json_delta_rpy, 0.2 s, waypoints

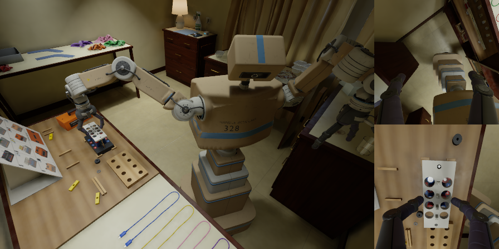R -144 -717 919, -1 1 -100, -49 87 1, 56, tips 0 -35 146, 0 38 147. L 370 173 1113, 0 0 -100, 0 -100 0, 126, tips 0 75 146, 0 -74 147. Base. Camera 672 -450 1556, -74 22 -64, 26 96 2

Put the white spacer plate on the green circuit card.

{"right": {"position": {"x": -0.4, "y": 0.2, "z": -3.0}, "grip": 0.32, "thumb": {"thumb_x": 0.0, "thumb_y": 3.9, "thumb_z": -0.7}, "index": {"index_x": 0.0, "index_y": -5.2, "index_z": -0.4}}}
